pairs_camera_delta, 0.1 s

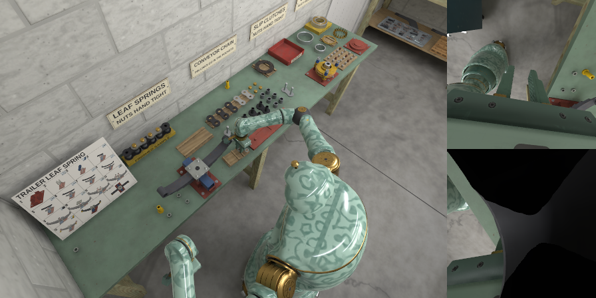R 89 -2 1460, 0 53 85, -63 -66 41, 23. L -126 409 950, 0 53 85, -68 -62 38, 27. Base. Camera 1268, 0 -53 -85

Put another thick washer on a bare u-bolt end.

R: position x=+0 y=-2 z=-4 rotation rx=+0.1 ry=+0.0 rz=+0.0 grip=-23 | L: position x=+0 y=+0 z=+0 | base forward=+0 left=+0 turn_left=+0.0
